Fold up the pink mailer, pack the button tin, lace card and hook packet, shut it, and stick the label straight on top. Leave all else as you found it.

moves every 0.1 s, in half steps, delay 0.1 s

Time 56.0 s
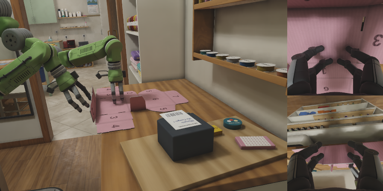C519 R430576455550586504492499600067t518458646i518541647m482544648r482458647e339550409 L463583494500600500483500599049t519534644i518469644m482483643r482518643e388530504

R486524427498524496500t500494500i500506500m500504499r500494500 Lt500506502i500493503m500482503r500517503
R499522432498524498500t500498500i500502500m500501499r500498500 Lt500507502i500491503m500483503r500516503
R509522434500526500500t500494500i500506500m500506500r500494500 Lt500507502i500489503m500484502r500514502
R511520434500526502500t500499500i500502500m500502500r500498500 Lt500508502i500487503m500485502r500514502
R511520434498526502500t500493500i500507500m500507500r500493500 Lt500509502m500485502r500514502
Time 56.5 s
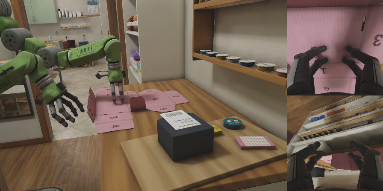C519 R427581436553585493514499599078t518453646i518547647m482547647r482453647e330549405 L463583494501600501483500599049t519535645i518470644m482470644r482530645e387530504

R509518436498524500500t500490500i500510500m500510500r500490500 Li500486503r500513502
R508514456498516500500 Lm500488502
R505508482 Lt500509502i500485503m500488502r500512502
R504504498
Lt500509502
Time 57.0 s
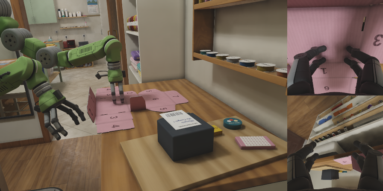C519 R428584425551585485528500596098t518443646i518557647m482557647r482443647e327549406 L463583494502600500483500599050t519536645i518470644m482466645r482534645e387530504

R506502502
R524502503498498496500
R548502502496496492500
R562500503497494488500
R564500503496492490500
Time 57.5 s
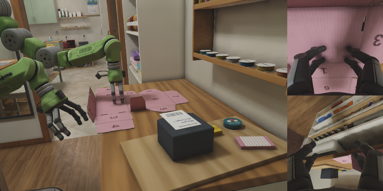C519 R434584424554583485526500597099t518442646i518557647m482557647r482443647e331550408 L463583494502600500483500599051t519536645i518469644m482465645r482535645e387530504

R558494505500484500500 Lt500510501r500511501
R554490509503478516500
R549486512505474526500
R547484514503474530500m500501499 Li500485502
R545484518501472528500
